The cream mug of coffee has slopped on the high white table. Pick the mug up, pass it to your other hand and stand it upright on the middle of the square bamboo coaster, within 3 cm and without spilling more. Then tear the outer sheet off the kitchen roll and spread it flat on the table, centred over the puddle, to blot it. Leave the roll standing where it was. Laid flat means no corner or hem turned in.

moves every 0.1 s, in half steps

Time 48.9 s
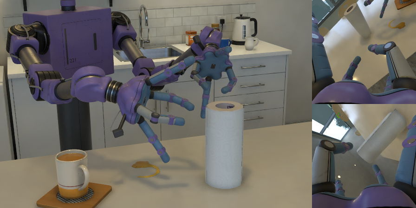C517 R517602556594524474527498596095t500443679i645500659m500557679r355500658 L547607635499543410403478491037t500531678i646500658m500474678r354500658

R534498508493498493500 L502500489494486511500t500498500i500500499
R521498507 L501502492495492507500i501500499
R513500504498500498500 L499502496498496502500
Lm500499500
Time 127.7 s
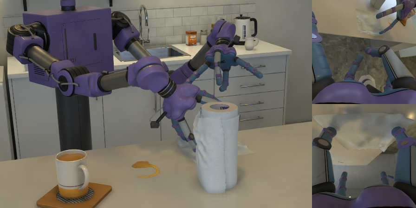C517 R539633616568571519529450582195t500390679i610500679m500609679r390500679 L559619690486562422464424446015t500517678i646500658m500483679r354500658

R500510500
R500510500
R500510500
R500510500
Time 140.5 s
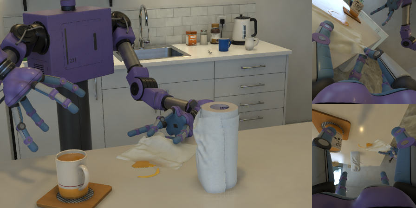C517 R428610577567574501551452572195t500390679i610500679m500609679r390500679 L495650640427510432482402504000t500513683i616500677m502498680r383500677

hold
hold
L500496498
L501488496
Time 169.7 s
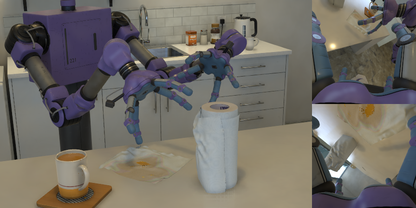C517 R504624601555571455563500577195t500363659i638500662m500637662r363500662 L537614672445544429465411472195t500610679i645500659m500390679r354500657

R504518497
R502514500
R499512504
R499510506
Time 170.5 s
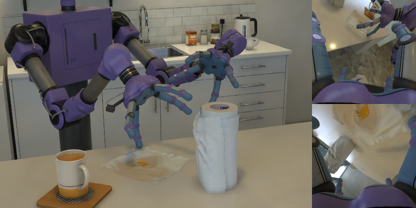C517 R504628604555571455563500577195t500363659i637500662m500637662r363500662 L537614672445544429465411472195t500610679i645500659m500390679r354500657

R498502511
R498502511
R497500509
R499500504i502501499
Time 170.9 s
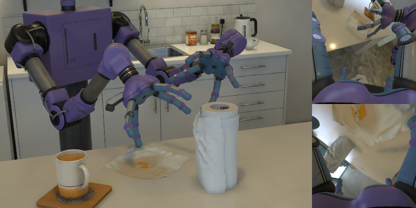C517 R504628606555571455563500578195t500363659i637499662m500637662r363500662 L537614672445544429465411472195t500610679i645500659m500390679r354500658

R500500502
hold
hold
hold
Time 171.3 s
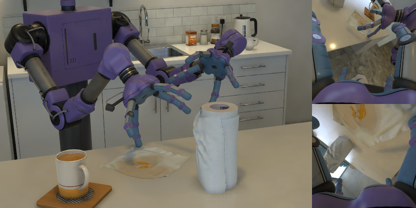C517 R504628606555571456563500578195t500363659i638500662m500637662r363500662 L537614672445544429465411472195t500610679i645500659m500390679r354500657

R500496500
R498490500
R498480500
R498470498
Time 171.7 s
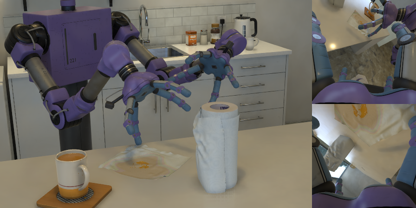C517 R504625606555571455563500577195t500363659i639500661m500637662r363500662 L537614672445544429465411472195t500610679i645500659m500390679r354500657

R494468491
R493472483i499500500
R488476467
R484480456
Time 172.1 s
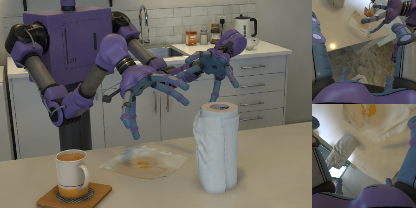C517 R502619601555571455563500577195t500363659i637500662m500637662r363500662 L537614672445544429465411472195t500610679i645500659m500390679r354500658

R481484448500500498500
R483488450
R488492464i502500499
R492496477
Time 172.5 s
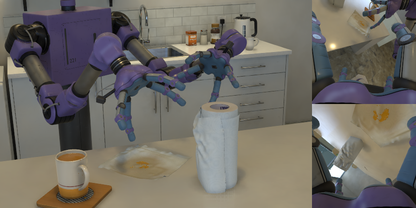C517 R499617592555571456563499578195t500363659i638500662m500637662r363500662 L537614672445544429465411472195t500610679i645500659m500390679r354500658

hold
R499498496
hold
R500500500
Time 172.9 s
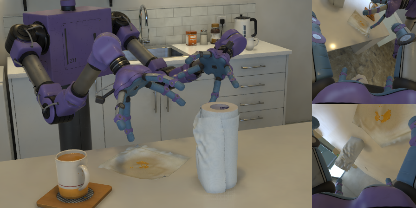C517 R498616591555570455563500577195t500363659i639500661m500637662r363500662 L537614672445544429465411472195t500610679i645500659m500390679r354500657

hold
R498510502
R499518504
R497530507
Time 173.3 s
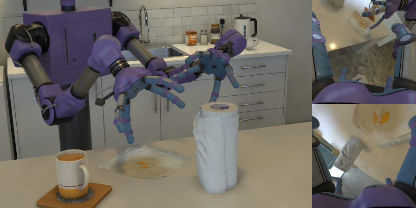C517 R498619591555570455563500577195t500363659i639500661m500637662r363500662 L537614672445544429465411472195t500610679i645500659m500390679r354500657

R495538509498500502500
R495534509
R497526507
R495520505
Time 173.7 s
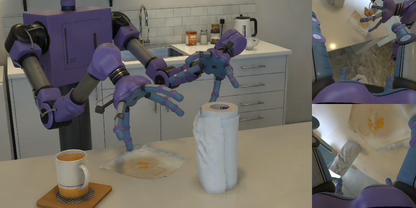C517 R497626593555571455563501577195t500363659i639500661m500637662r363500662 L537614672445544429465411472195t500610679i645500659m500390679r354500657

R495516507
R495510507
R497508505
R499506504
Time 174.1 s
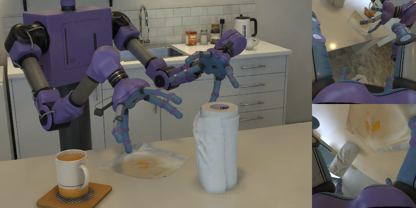C517 R496627594554571455563501577195t500363659i638500662m500637662r363500662 L537614672445544429465411472195t500610679i645500659m500390679r354500657

R498504502
hold
Ri501500499
hold
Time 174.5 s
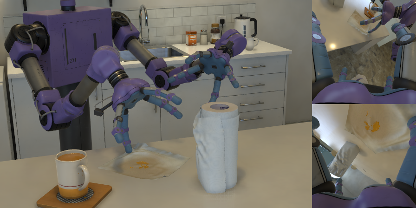C517 R496628594554571455563501577195t500363659i637500662m500637662r363500662 L537614672445544429465411472195t500610679i645500659m500390679r354500657

R500502500
hold
R500498500
R498492500i502500498
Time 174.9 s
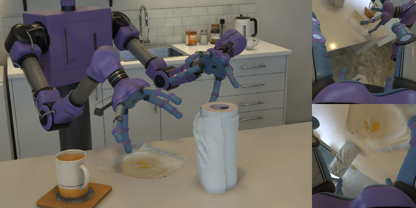C517 R496627594554571455563501577195t500363659i637500662m500637662r363500662 L537614672445544429465411472195t500610679i645500659m500390679r354500657

R496480501
R494470501500498498500i501500499
R490464502i502500499
R480458503500496500500i502500499
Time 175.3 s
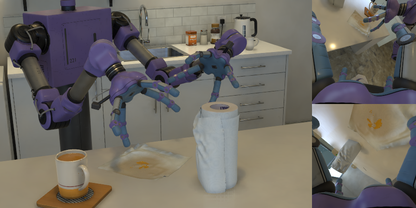C517 R494621595555570455562500578195t500363659i638500662m500637662r363500662 L537614672445544429465411472195t500610679i645500659m500390679r354500657

R467454510496494503500
R451456512493492505500
R436456519491488508500
R424456521491486510500
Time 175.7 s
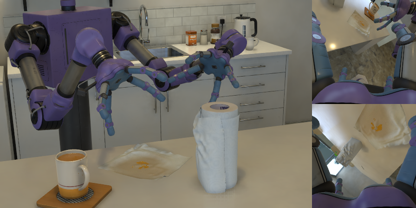C517 R483611598556570455557508582195t500363659i638500661m500637662r363500662 L537614672445544429465411472195t500610679i645500659m500390679r354500657

R418456522489486510500
R418454522489486510500
R419454524489484510500
R417456522491484510500
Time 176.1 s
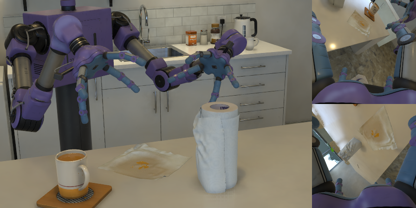C517 R465601603556569454547519586195t500363659i638500661m500637662r363500662 L537614672445544429465411472195t500610679i645500659m500390679r354500657

R417456522491486510500
R420456522491486508500
R430462520491486508500
R442468516493488507500
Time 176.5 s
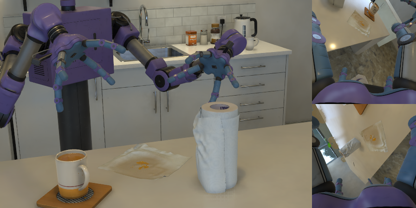C517 R449592607556569454537528588195t500363659i638500661m500637662r363500662 L537614672445544429465411472195t500610679i645500659m500390679r354500657

R461478511497492505500
R475486506498494502500
hold
hold
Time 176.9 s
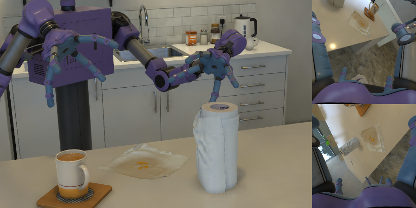C517 R445590609557569455534530589195t500363659i638500661m500637662r363500662 L537614672445544429465411472195t500610679i645500659m500390679r354500657

hold
hold
hold
hold
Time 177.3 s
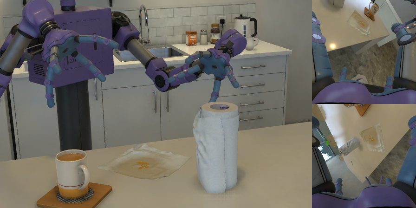C517 R445590609557569455534530589195t500363659i638500661m500637662r363500662 L537614672445544429465411472195t500610679i645500659m500390679r354500658

hold
hold
hold
hold
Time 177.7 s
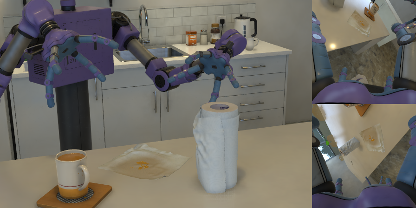C517 R445590609557569455534530589195t500363659i638500661m500637662r363500662 L537614672445544429465411472195t500610679i645500659m500390679r354500658

hold
hold
hold
hold
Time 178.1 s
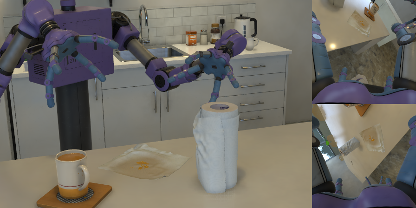C517 R445590609557569455534530589195t500363659i638500661m500637662r363500662 L537614672445544429465411472195t500610679i645500659m500390679r354500657

hold
hold
hold
hold
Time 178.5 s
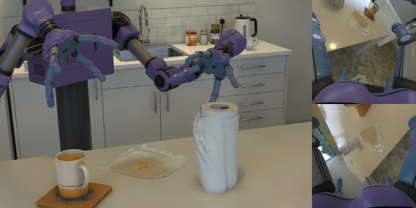C517 R445590609557569455534530589195t500363659i638500661m500637662r363500662 L537614672445544429465411472195t500610679i645500659m500390679r354500657

done
